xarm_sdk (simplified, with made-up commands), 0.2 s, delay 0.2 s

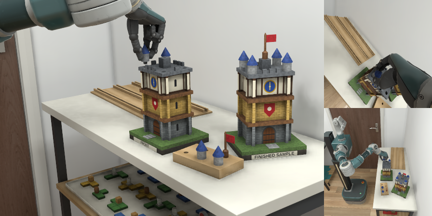R 520 -135 227, 2 1 -100, 94 33 2, 14, tips 14 31 124, 24 59 125, 6 61 125, -11 43 56, -22 42 51. Base. Camera -111 -1160 438, 53 80 -28, 83 -56 -4
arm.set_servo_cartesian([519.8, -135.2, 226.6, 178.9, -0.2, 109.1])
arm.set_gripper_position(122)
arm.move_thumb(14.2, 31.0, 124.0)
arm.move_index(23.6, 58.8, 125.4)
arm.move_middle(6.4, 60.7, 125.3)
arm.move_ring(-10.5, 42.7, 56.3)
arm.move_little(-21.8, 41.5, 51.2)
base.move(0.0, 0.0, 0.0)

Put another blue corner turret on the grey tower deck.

arm.set_servo_cartesian([520.3, -135.3, 215.9, 178.8, -0.4, 109.2])
arm.set_gripper_position(0)
arm.move_thumb(14.4, 41.0, 121.1)
arm.move_index(22.7, 54.3, 123.3)
arm.move_middle(6.0, 54.8, 122.6)
arm.move_ring(-10.8, 43.0, 56.1)
arm.move_little(-21.2, 40.9, 51.8)
